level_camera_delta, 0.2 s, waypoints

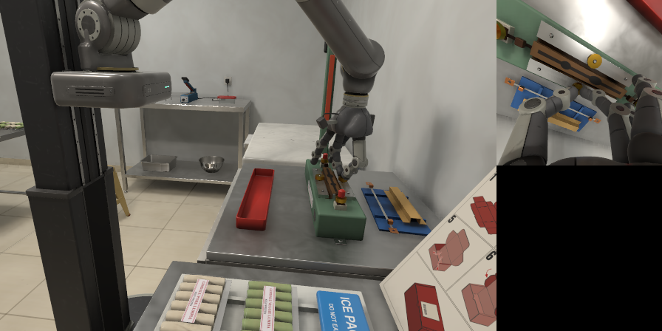R 264 267 779, -1 100 5, -33 -5 94, 2, tips 0 -14 172, 30 100 174, 0 11 176, -30 100 174. Base. Camera 366, 1 32 95, 100 -3 0

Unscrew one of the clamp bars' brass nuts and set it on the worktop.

R500503498500501500498t500515493i500504498m500471482r500504498 B500500500
